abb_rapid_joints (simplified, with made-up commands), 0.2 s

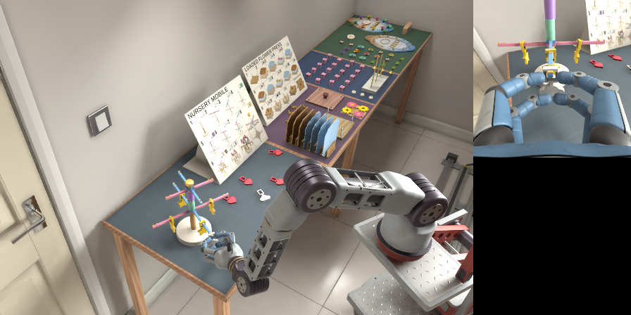R joints 7 60 104 82 -72 73, 815 -310 887, 9 -96 -26, -100 -9 0, 15, tips 18 -17 131, 18 14 131, -18 9 128, -18 -8 128. Torso joints 441. Base. Camera 1164 559 2047, -34 -68 -64, -89 45 0
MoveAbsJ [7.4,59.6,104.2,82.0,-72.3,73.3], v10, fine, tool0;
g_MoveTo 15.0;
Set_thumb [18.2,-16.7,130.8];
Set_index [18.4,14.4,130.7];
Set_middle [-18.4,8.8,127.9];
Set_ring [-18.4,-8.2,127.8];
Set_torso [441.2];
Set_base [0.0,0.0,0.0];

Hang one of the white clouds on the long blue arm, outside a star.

g_MoveTo 14.3;
Set_thumb [18.2,-17.2,130.3];
Set_middle [-18.4,8.6,127.8];
Set_ring [-18.4,-9.0,127.9];
Set_base [-0.1,0.1,0.0];
